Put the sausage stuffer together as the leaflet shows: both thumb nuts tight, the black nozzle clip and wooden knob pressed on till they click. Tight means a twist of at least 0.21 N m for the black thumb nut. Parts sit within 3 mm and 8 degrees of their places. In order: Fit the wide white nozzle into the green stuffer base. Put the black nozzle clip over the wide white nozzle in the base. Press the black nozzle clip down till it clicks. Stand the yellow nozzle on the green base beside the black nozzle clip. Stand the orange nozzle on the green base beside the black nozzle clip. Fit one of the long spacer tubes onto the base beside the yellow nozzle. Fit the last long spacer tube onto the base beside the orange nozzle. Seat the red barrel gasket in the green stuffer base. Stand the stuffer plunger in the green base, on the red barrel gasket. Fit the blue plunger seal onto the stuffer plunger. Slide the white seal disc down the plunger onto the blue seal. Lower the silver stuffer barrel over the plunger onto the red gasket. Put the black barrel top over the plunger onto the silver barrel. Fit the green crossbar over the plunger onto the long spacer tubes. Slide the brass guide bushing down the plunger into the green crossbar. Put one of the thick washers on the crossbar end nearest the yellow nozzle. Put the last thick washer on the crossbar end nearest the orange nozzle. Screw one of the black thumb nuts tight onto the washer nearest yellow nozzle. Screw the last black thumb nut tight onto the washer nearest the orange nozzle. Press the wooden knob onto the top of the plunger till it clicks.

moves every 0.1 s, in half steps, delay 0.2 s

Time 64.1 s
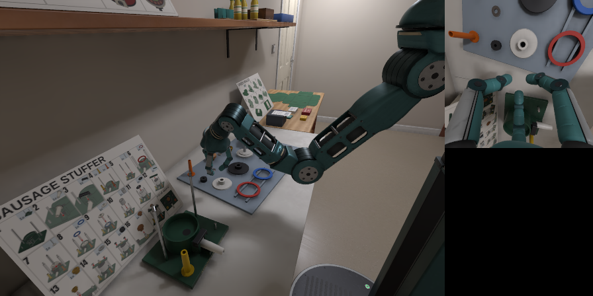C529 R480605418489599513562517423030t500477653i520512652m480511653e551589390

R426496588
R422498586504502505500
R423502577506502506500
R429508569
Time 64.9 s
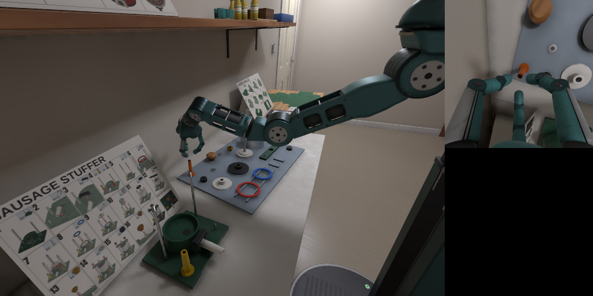C529 R454608448486597518560523423030t500477653i520512652m480511653e536566404

R498510499502500501500
hold
hold
hold
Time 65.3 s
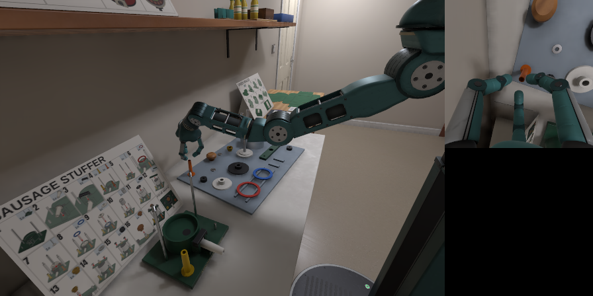C529 R454610448485597519560524423030t500477653i520512652m480511653e536566404

R501520498t500501500m501500500
R503538499t500505498i494497498m506497498
R503542499t500503500i498499500m502499500
R500532500t500504498i495497498m505497498
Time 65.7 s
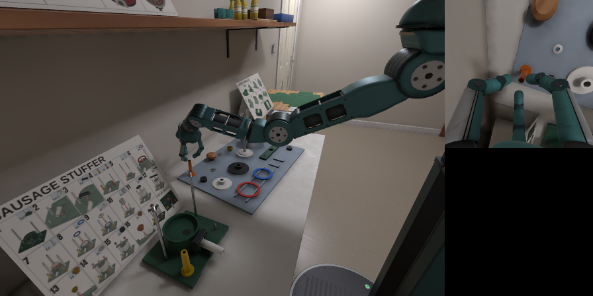C529 R454614448485597519560524423027t500478652i520511652m481511652e536567404

R500522500t500508497i490494495m510494495
R500514500t500499501i500500501m499500501
Rt500497502
Rt500495502i506504503m493504503
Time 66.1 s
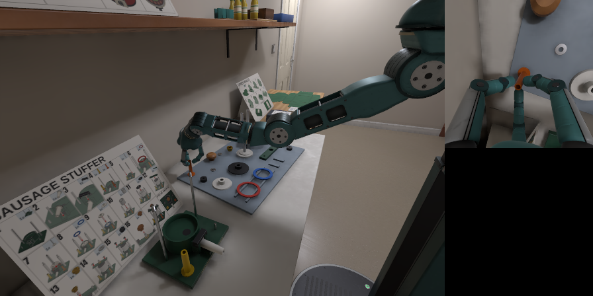C529 R454619448485597519560524423012t500485650i512507649m488507649e536568404

Ri503502501m497502501
hold
R500500500t500503500i498499500m503499500
Rt500505500i496498500m504498500
Rm504497500
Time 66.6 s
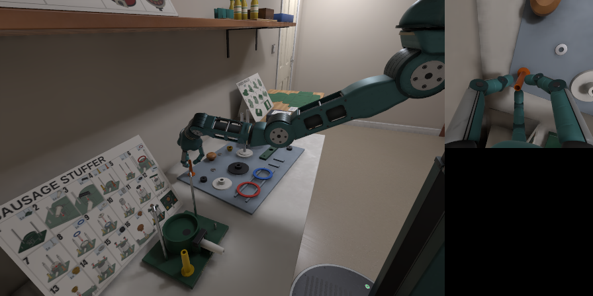C529 R454620448485597519560524423023t500480652i518510652m483510652e536568404

Rt500505500i496498500m504497500
Rt500505500i496498500m504497500
Rt500505500i496498500m505497500
Rt500501500i496497500m502499500
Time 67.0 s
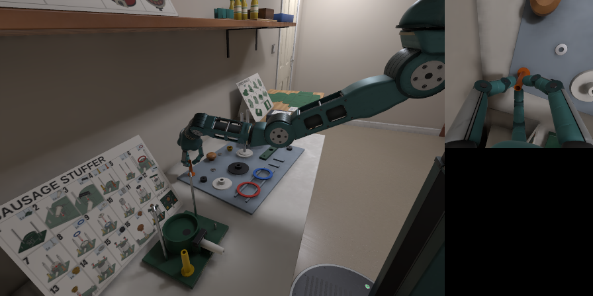C529 R454620448485597519560524423012t500486652i513508652m487507653e536568404

Rt500504498i495497497m505497497
Rt500510494i488493492m513493491
Rt500516491i481489487m520489486
Rt500516491i481489487m520488487
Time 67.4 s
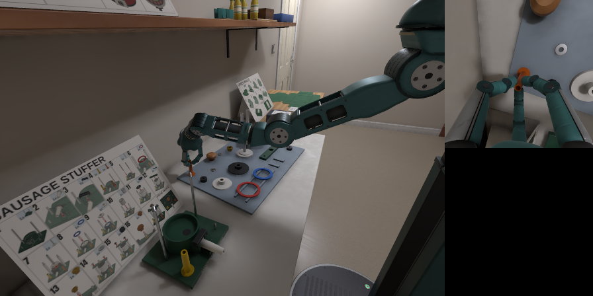C529 R454620448485597519560524423009t500488652i512507652m489506652e536568404

Rt500515492m519489488
hold
hold
R500478500
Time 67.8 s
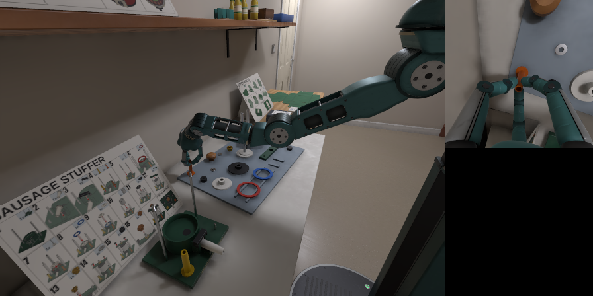C529 R454620448485597519560524423007t500489652i511506652m489506652e536568404

R503456495500502500500
R526454469500504500500
R552468440500506500500
R567482419500506500500
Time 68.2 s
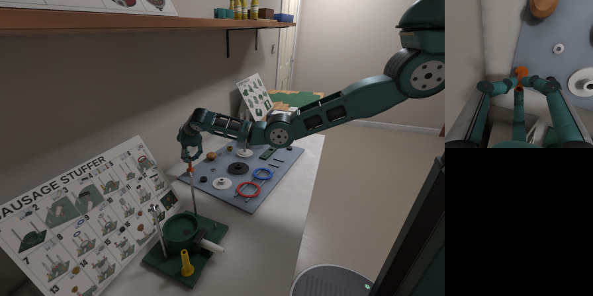C529 R456613446485597519558524423007t500489652i511506652m489506652e538570403

R570488414499508497500
R568494410498508496500
R562494409498508496500
R558494407499510497500
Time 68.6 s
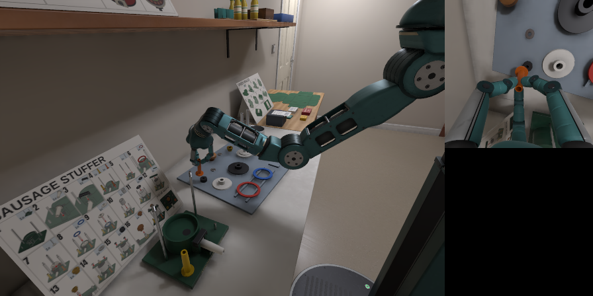C529 R470610428486597520554524420007t500489652i511506652m489506652e547585393

R554492402499510497500
R549492399498510496500
R542490396497510498500
R531488394497510498500
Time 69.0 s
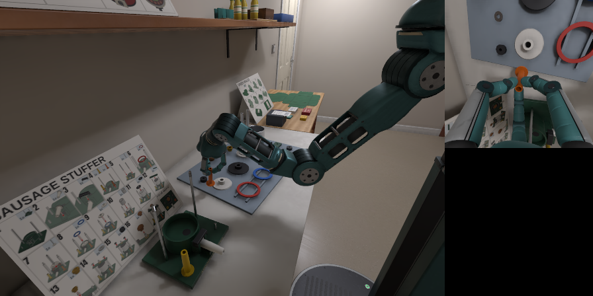C529 R481608409488597520549523416007t500489652i511506652m489506652e553591382

R520486392499510497500
R508484389499510497500
R498486390499508497500
R488494403497508498500
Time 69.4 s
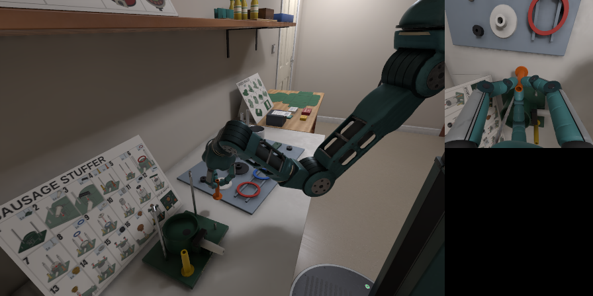C529 R486605386490597520543522413007t500489652i511506652m489506652e553590371

R482504420498508499500
R487516454
R495524482498502499500
R498522499
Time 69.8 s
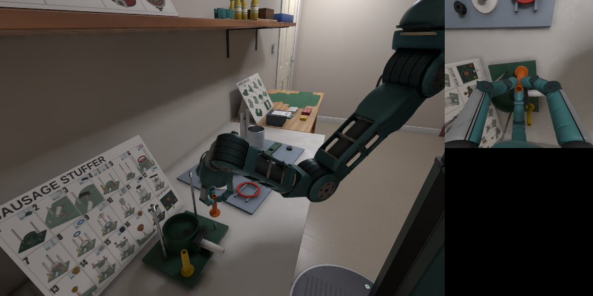C529 R483606370491598520539522411007t500489652i511506652m489506652e550585362

R499514502
hold
hold
R500500500
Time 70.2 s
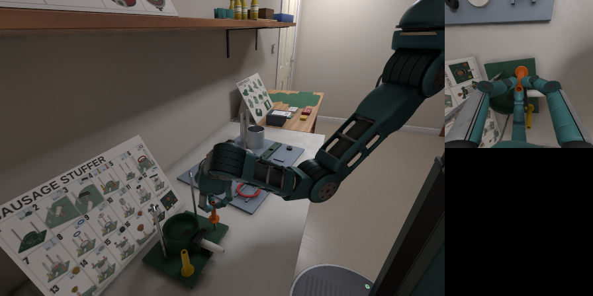C529 R483609370492598519539521410007t500489652i511506652m489506652e550586363

hold
hold
R501500503491500499500
R500502504483500497500
R500508504484500495500
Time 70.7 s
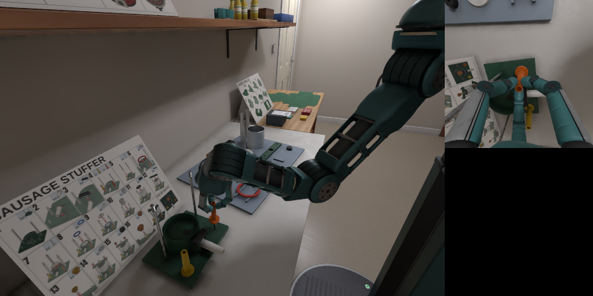C529 R483609370492598519539520410007t500489652i511506652m489506652e550586363

R498512503490500496500
R499514502
R500514500
R501512498
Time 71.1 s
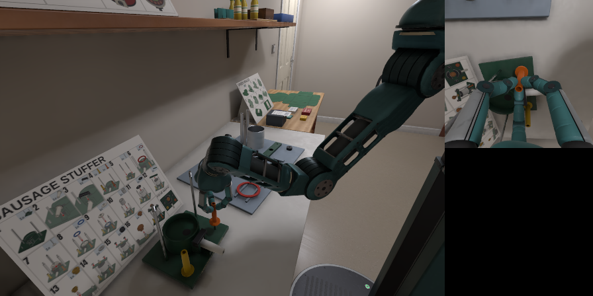C529 R483611370495599509539511409007t500489652i511506652m489506652e550586365

R500510500
hold
R502502501
hold
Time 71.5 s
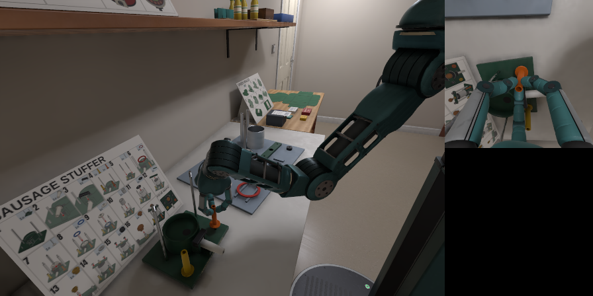C529 R483613370495599509539511409007t500489652i511506652m489506652e550586366

hold
R500510500
R500520500
R500520500
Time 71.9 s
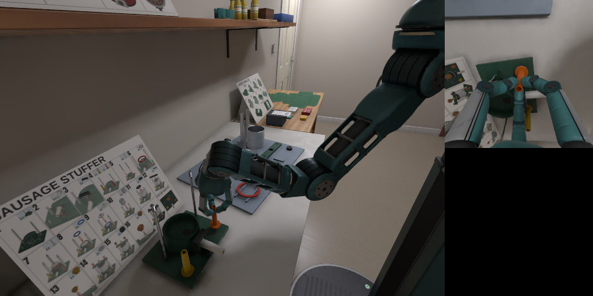C529 R483614370494599509539511409007t500489652i511506652m489506652e551587366

R500514500
R500510500
R500508500
R499504502
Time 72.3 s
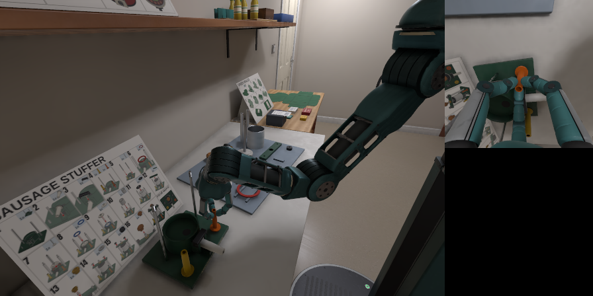C529 R483618370495599509539511409007t500489652i511506652m489506652e552588366

hold
R500500500
hold
Rt500511494i486492491m514491491
